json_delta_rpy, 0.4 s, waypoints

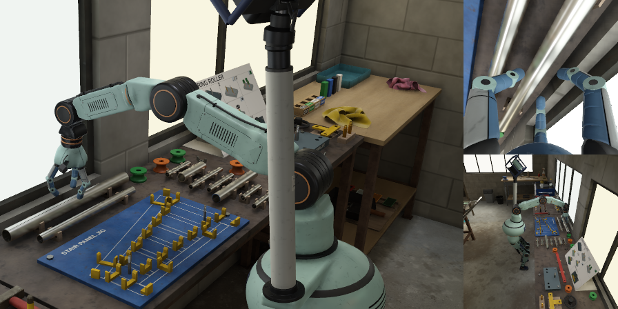R 683 41 893, 8 0 -100, 100 1 8, 61, tips 0 -39 146, 34 19 147, -34 19 147. Base. Camera -509 1222 1707, 45 -81 -38, -86 -51 7

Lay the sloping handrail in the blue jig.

{"arm": {"position": {"x": 2.6, "y": 0.2, "z": -38.1}, "rotation": {"roll": 0.0, "pitch": -0.1, "yaw": 0.0}, "thumb": {"thumb_x": 0.0, "thumb_y": -0.2, "thumb_z": 0.0}, "index": {"index_x": 0.2, "index_y": 0.2, "index_z": 0.1}, "middle": {"middle_x": -0.2, "middle_y": 0.2, "middle_z": 0.1}}}
